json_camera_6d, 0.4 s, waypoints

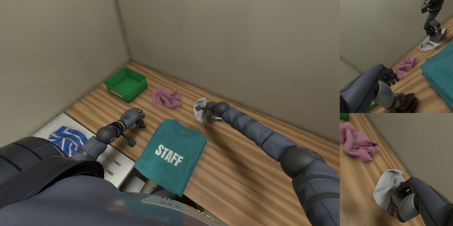R 230 12 823, 0 58 81, 10 -81 58, 30, tips 15 24 124, 21 69 125, 4 69 125, -12 70 122, -28 72 109. L -163 44 726, 14 21 97, -46 88 -12, 35, tips 15 -22 124, 21 -72 126, 4 -72 125, -12 -72 122, -27 -75 109. Base. Head 20 54. Camera 750, 0 -58 -81
{"right": {"position": [0.230, 0.012, 0.823], "rotation": [-0.995, -0.078, 0.058, 0.097, -0.811, 0.577], "gripper": 0.030, "thumb": [0.015, 0.024, 0.124], "index": [0.021, 0.069, 0.125], "middle": [0.004, 0.069, 0.125], "ring": [-0.012, 0.070, 0.122], "little": [-0.028, 0.072, 0.109]}, "left": {"position": [-0.163, 0.044, 0.726], "rotation": [0.877, 0.426, -0.221, -0.458, 0.881, -0.119], "gripper": 0.035, "thumb": [0.015, -0.022, 0.124], "index": [0.021, -0.072, 0.126], "middle": [0.004, -0.072, 0.125], "ring": [-0.012, -0.072, 0.122], "little": [-0.027, -0.075, 0.109]}, "base": [0.000, 0.000, 0.000], "head": [0.352, 0.951]}

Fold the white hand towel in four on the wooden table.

{"right": {"position": [0.226, 0.023, 0.829], "rotation": [-0.990, -0.114, 0.084, 0.142, -0.807, 0.574], "gripper": 0.025, "thumb": [0.015, 0.027, 0.124], "index": [0.021, 0.068, 0.125], "middle": [0.004, 0.068, 0.125], "ring": [-0.012, 0.069, 0.122], "little": [-0.028, 0.071, 0.109]}, "left": {"position": [-0.163, 0.044, 0.726], "rotation": [0.877, 0.426, -0.221, -0.458, 0.881, -0.119], "gripper": 0.035, "thumb": [0.015, -0.022, 0.124], "index": [0.021, -0.072, 0.125], "middle": [0.004, -0.071, 0.125], "ring": [-0.012, -0.072, 0.122], "little": [-0.027, -0.075, 0.109]}, "base": [0.000, 0.000, 0.000], "head": [0.353, 0.951]}
